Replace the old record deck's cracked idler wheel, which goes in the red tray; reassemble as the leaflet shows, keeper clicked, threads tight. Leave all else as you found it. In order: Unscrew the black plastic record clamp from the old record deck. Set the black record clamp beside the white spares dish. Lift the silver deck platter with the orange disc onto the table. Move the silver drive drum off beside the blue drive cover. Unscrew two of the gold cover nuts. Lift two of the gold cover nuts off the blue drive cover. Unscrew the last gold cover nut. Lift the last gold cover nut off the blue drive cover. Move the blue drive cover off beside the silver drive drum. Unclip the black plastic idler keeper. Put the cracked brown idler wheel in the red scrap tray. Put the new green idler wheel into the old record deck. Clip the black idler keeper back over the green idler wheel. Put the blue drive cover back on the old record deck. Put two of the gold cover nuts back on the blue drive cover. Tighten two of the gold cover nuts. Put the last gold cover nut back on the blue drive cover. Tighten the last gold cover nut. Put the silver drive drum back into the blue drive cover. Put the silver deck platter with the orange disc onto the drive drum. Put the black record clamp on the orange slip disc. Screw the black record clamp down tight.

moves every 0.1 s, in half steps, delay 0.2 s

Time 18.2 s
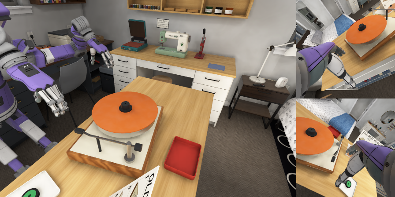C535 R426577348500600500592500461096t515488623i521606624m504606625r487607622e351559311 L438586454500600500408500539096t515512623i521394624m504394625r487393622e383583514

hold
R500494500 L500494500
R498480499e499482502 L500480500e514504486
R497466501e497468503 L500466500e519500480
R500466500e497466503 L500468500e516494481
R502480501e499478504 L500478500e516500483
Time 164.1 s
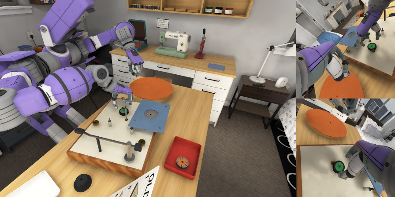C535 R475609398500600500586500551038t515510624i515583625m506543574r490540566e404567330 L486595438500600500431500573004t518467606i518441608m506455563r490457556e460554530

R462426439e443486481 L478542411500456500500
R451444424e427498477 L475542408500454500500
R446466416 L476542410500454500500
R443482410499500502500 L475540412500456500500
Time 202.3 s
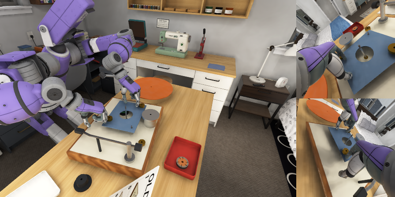C535 R450615370501600500590499543031t515514625i514577625m506544574r490540566e364576322 L485615407501600500409501542030t515486624i517424625m506457574r490459566e471558495

R543502511 L539502473
R538502492i500501500 L519500463e500498463
R528500479i499504500 L502498464i500498500e498494467
R522500468 L488498465i501499500e498494469
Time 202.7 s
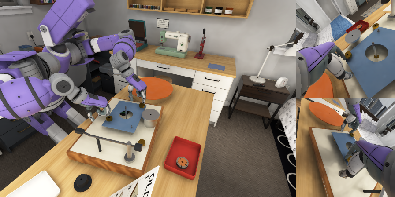C535 R455615376500600501590500543030t515514625i517575625m506544574r490540566e374575322 L494615408500600500409500541031t515486624i514422625m506457574r490459566e471559493

R508502460i497501500 L478500469i502503500
R490502461i497496500 L465500479i503507501
R469500470i498493500 L455500499i503509501
R453500479i500491500 L450500523i502512500
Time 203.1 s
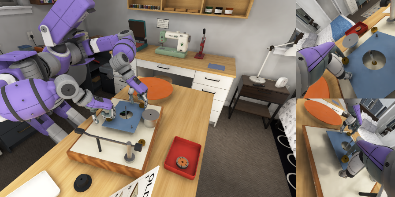C535 R459615371500600501590500543036t515514625i515587625m506544574r490540566e372575322 L492615402500600500409500541036t515486624i514413625m506457574r490459566e471559488

R450500506i502490500 L471500544i500513500
R463498543i502494500 L509498558i499505499
R495500554i501500500 L538500539i499498500e500500543
R529502535 L547502502i499496500e500498506
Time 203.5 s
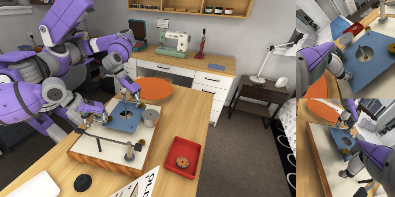C535 R450615369501600501590499543032t515514625i514578625m506544574r490540566e364576322 L485615408501600500409501542030t515486624i516425626m506457574r490459566e471558495

R543502511i500502500 L538500475e502504475
R540500492 L519500463e502506464
R530500480i499503500 L502500464i500497500e500502468
R520500467i498505500 L488500465
